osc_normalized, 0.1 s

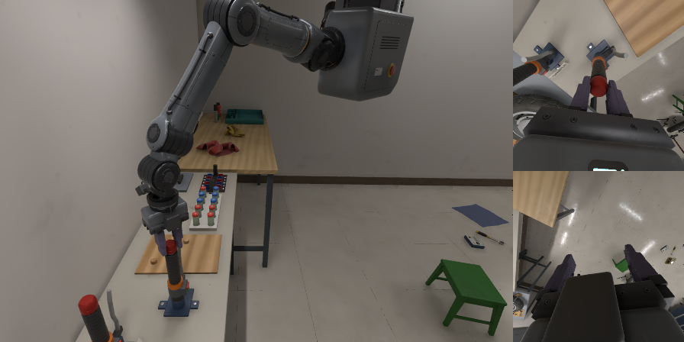R 448 -430 1351, 0 0 -100, 0 -100 0, 94. L 5 781 1011, -1 0 -100, -1 -100 0, 31. Base. Camera -512 975 1487, 65 -61 -45, -67 -74 3

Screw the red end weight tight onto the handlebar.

[0.000, 0.000, 0.000, 0.000, 0.000, 0.000, -1.00, -0.001, 0.003, -0.001, -0.009, -0.006, -0.197, 0.02, 0.000, 0.000, 0.000]
